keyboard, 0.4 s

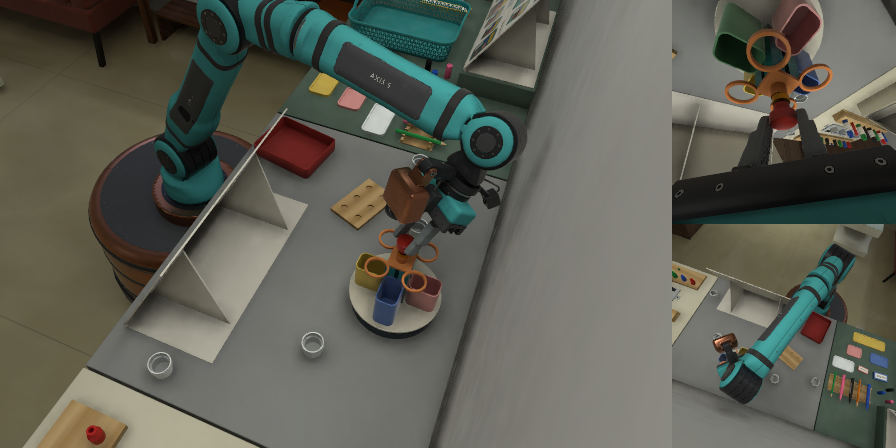R 142 733 561, -50 84 -22, 40 0 -92, 31. Base. Camera 932, 2 78 63, 100 -3 0

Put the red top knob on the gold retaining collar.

> q1 z10
